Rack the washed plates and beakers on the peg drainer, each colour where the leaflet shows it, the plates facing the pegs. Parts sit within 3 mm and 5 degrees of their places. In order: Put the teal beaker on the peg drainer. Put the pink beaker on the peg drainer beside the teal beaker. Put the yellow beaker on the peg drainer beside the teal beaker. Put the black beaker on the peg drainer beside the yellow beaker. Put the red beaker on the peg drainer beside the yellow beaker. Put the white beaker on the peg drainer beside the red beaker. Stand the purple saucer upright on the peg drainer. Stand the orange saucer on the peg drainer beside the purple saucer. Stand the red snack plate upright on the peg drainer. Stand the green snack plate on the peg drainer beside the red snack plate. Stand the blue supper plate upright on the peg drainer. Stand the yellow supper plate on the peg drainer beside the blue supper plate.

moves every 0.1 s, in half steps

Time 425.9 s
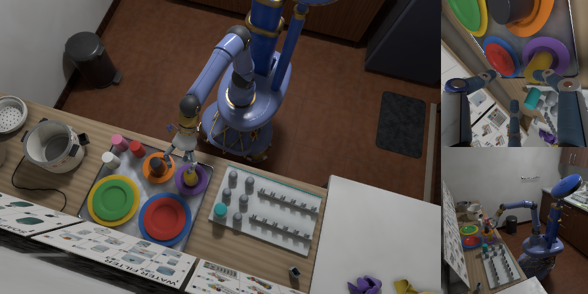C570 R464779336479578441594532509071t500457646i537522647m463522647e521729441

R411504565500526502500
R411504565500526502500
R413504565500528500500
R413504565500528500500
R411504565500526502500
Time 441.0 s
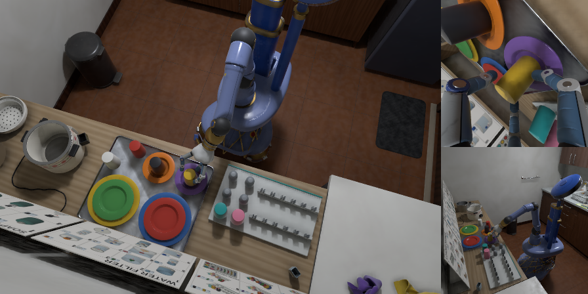C570 R476800332453572449588535469065t500460646i536520646m465520647e526729438

R500510500t500505500i496498500m504498500
Rt500504500i496498500m504498500
Rt500504500i496498500m504498500
Ri496498499m505497499
Rt500513497i484491495m516490495
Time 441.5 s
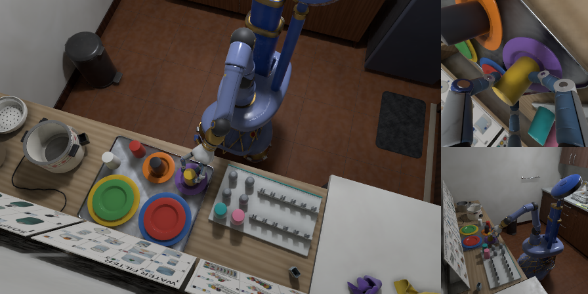C570 R476801332454572449588535469055t500464646i531517646m469518647e526729438

Rt500522492i474485488m527484487
Rt500523491i474485488m527484487
Rt500518494i484491494m522487491
Rt500514496i493496499m517488494
Rt500511497i497498500m513490495
Rt500508498i501501502m509491497
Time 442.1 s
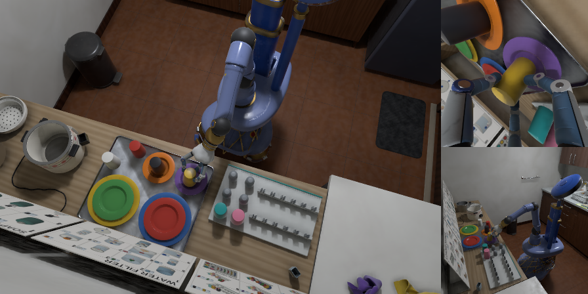C570 R476800332454572449588535469047t500466646i523513644m470518646e526729438

R498498498t500506498i503502502m507492497
R500486498500498500500t500505498i504503502m506493498
R502460498500490500500i504502501m504493498
R504434500502482500500t500505499
R510414497504474498500t500508498i495497498m507492497
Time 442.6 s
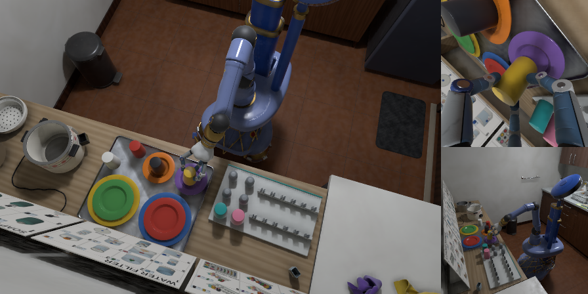C570 R476792332457573447590535475052t500465646i528516646m470517646e527729441

R523404489506466497500t500512497i489494496m512489495
R540406481506462497500t500513496i488493496m513488495
R555418473506460497500t500512496i494497498
R572444465506460497500t500509497i501500500m509489496
R584474459506460497500t500506498i505502501m506490497
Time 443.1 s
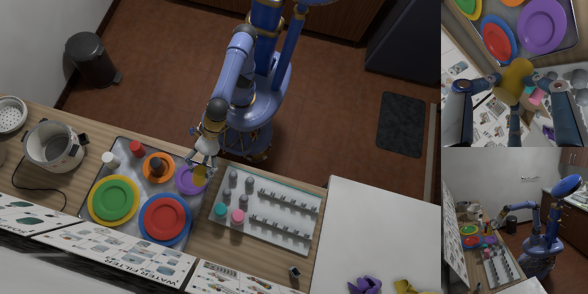C570 R489771326478577440594534508046t500466646i521512644m471518646e527729441

R588508459506460497500t500505499i507503502m504491498
R584534461506462497500
R568554467506464497500t500509498i496498499m509491497
R551562475506468497500t500512497i491495497m512489496
R529548486504478498500t500513496i490495496m513488495
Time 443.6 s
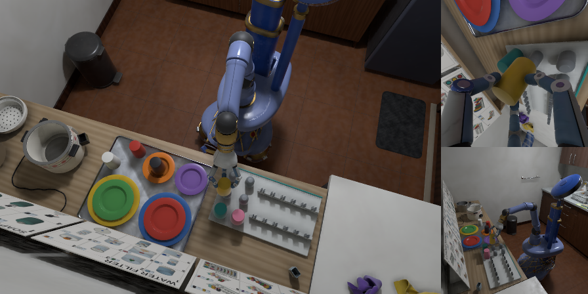C570 R509780317499580441586531541048t500466646i523513644m470517646e524730434

R513530494500488498500t500510497i496498499m510488496
R504514500t500508498i502502501m507489497
R500504500500498500500t500506498i506503502m505491498
Rt500504498i507504502m504493498
Rt500504499i503501501m504495499
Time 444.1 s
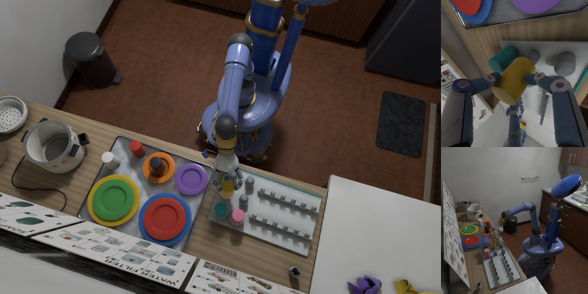C570 R511784316503581441583531546049t500465646i524514645m470517646e523731433

Rt500507499i498499500m507493498
Rt500511497i492495497m511490496
Rt500514496i488494496m514487494
Rt500511497i494497498m511488495
Rt500507498i503502501m507490497
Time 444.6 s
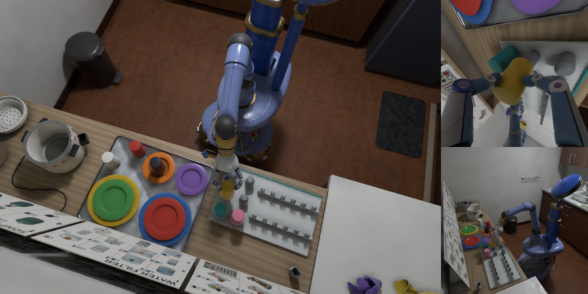C570 R511784316503581441583530546045t500466646i521512643m470518646e523731433

R500508500t500504499i507504502m504492498
R500520500t500503499i508505502m502494498
R500538500500502498500t500502499i504502501m502496499
R500550500t500506498i498499499m506494498
R498556500t500510497i491495497m511491496
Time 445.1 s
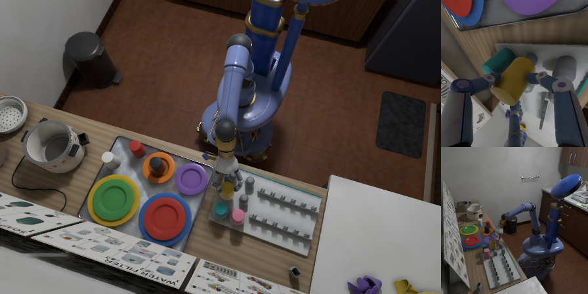C570 R511792316503581441584530545052t500465646i527516645m469518646e522731433

R498552500t500515495i485492494m517486493
R500536500i487493495
R500520500t500515496i492495498m516485494
Rt500513497i494496499m513486495
Rt500512497i496498499m512487495
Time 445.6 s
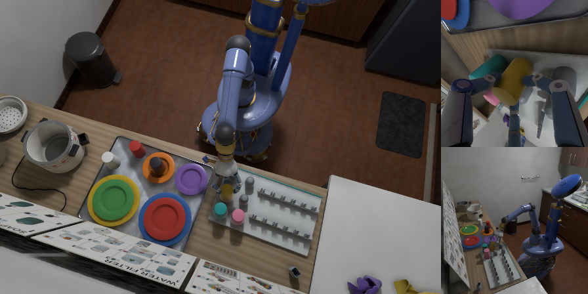C570 R511800316503581441584530545046t500465646i521512643m470517646e521731431

Rt500511497i499499500m511489496
Rt500509498i503501501m508491497
Rt500508498i505503502m507493498
Rt500507498i505503502m506494498
Rt500507499
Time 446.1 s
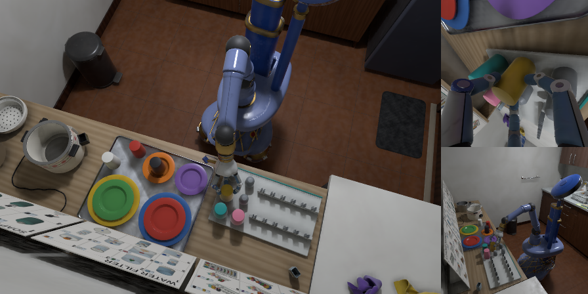C570 R511800316503581441584530545049t500465646i525514645m470517646e521731431

R502502502i500499500
R502504504t500506499m505495499
Rt500502500i499500500m502498500
Rt500500499i500501500m499500500
Rt500499500i501501500m499501500
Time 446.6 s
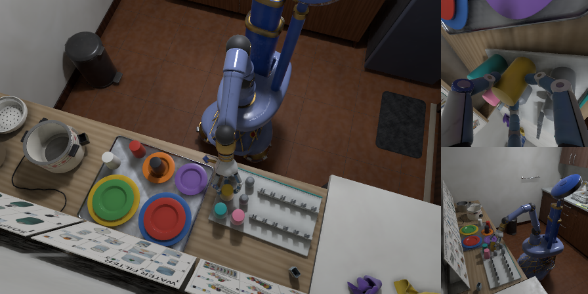C570 R511800316503580441584530545051t500464647i525514645m469517647e522731432

Rt500498499i503502500m499501499
Rt500498500i503502500m498501500
Rt500498500
Ri503502500
Rt500498500i506503501m498501500
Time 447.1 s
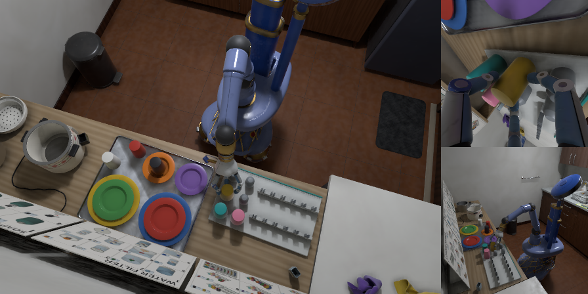C570 R511801316503581441584530545058t500461646i529517645m467519647e522731432

R500494500t500496500i507504501m496502500
R500484500i506504501m497502500
R500464500
R498446500i502501500m499501500
R499430510
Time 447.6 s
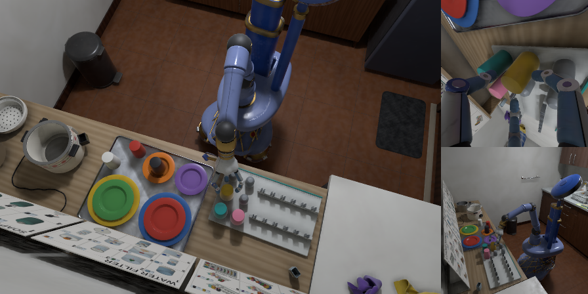C570 R511792316503581441584530545068t500458646i536521646m464521647e522731433

R499424522
R500434534
R499454538
R499474528
R500488516
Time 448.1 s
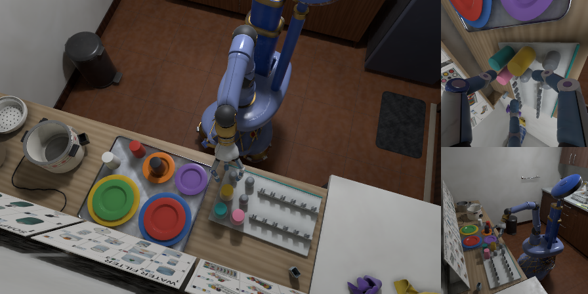C570 R511779324503580441584530545068t500458646i536521646m463521647e527729441

hold
hold
hold
hold
hold
R489498505500506500500t500499500i501501500m499501500
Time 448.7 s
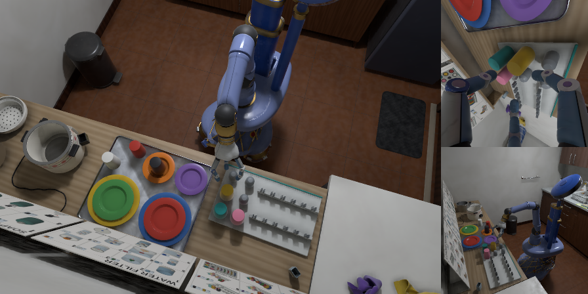C570 R511779325503581441584530545068t500458646i536521646m463521647e528729441

R473496511500512500500
R454496522500520500500
R439498528498528500500
R428498533498534502500
R424498534498536502500
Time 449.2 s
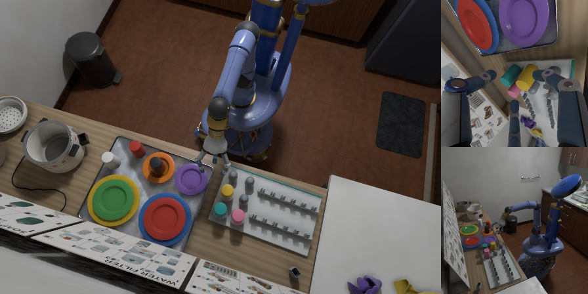C570 R495778331489580441592531523070t500457646i537522646m463522646e530728445

R422500536500538502500
R422500536500538502500
R420502534498538502500
R420502534498538502500
R422502534498538502500
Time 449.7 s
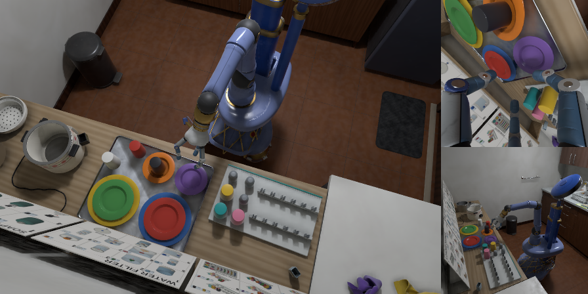C570 R473778341468579447594531490070t500457646i537522646m463522646e530728447

R420504534498538502500
R420506534500538500500
R424506534500536500500
R435506528498532502500
R448506523498526502500
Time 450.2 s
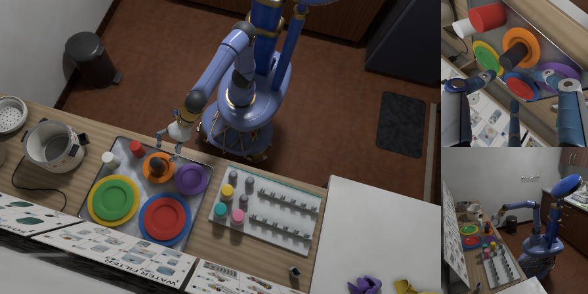C570 R453780350453578459587531461070t500457646i537522646m463522646e527728445

R467504514500516502500
R485502508500508502500
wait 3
R500500500
hold
hold
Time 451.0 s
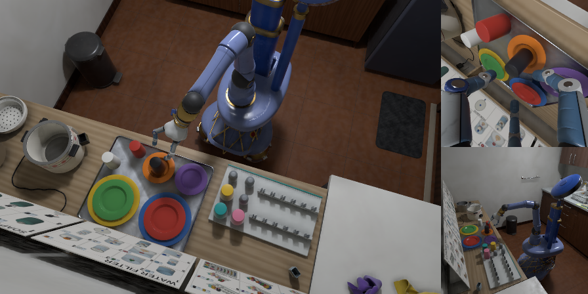C570 R450780351450578461584532456070t500457646i537522646m463522646e525729444

R491506493
R482514486499500504500
R469528476495500507500
R462540470493502509500
R465552474493502507500
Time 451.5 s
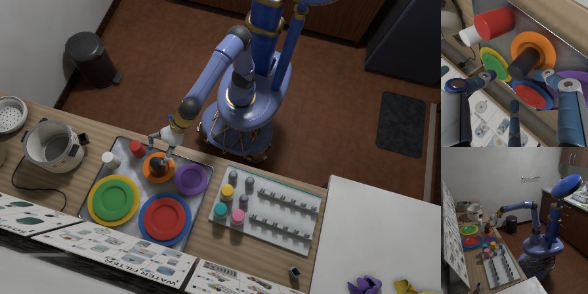C570 R444786346447575459583534455070t500457646i537522646m463522646e521730440

R476556483495500507500
R487556492
R496552497t500502500i498499500m502499500
R500536500t500505500i496498500m504497500
R500522502
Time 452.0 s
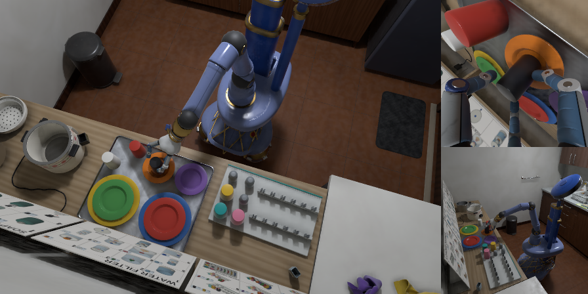C570 R440799344445572458582535454067t500459646i536521646m464521647e517731436

R500512502t500505500i496497500m504497500
Rt500505500i496497500m504498500
Rm504498500
Rt500503499i496498499m505497499
Rt500513496i483490494m518489493
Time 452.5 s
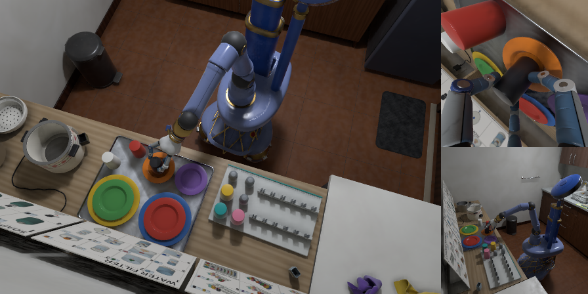C570 R440801344445572458582535454056t500464646i531518646m468518647e517731436

Rt500523491i472484487m529483486
Rt500524491i473485487m530483485
Rt500522492i482490492m526484488
Rt500518494i490494496m521485491
Rt500514496i497498500m517486493
R498504500t500511497i501500502m512488495
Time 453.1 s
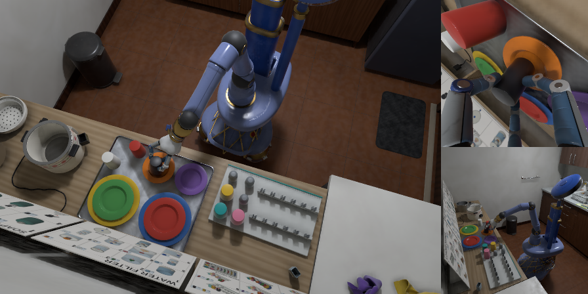C570 R441800344445572457582535454045t500466646i521512642m471518646e518731436

R498498498t500510497i502501502m511488496
R502488498500498500500t500510498i503502502m509488497
R515470494500494500500t500508498m507488497
R535454488502488500500t500507498i503502501m506488497
R556444477502482500500t500506498i499500499m505491497
